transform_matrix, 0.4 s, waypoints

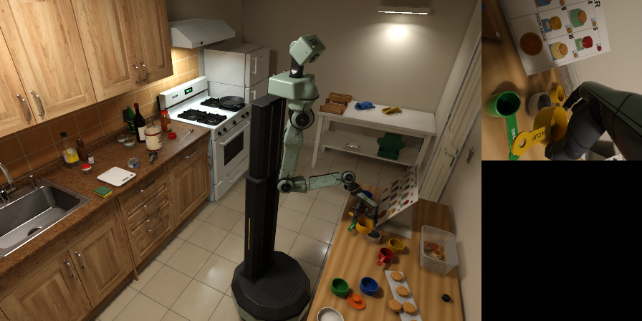R 476 136 977, 25 -49 -84, 89 45 0, 52, tips 20 6 149, 20 101 150, 8 54 76, -13 51 68. Base. Camera 721 -1224 2085, -55 66 -52, 76 65 1
matrix: -0.375 0.894 0.245 0.476 0.750 0.448 -0.487 0.136 -0.545 0.001 -0.838 0.977; gripper: 0.052; thumb: 0.020 0.006 0.149; index: 0.020 0.101 0.150; middle: 0.008 0.054 0.076; ring: -0.013 0.051 0.068
base: 0.000 0.000 0.000

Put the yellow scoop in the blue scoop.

matrix: -0.684 0.583 0.438 0.448 0.490 0.812 -0.315 0.213 -0.540 -0.001 -0.842 0.991; gripper: 0.037; thumb: 0.020 0.021 0.149; index: 0.021 0.087 0.149; middle: 0.008 0.053 0.076
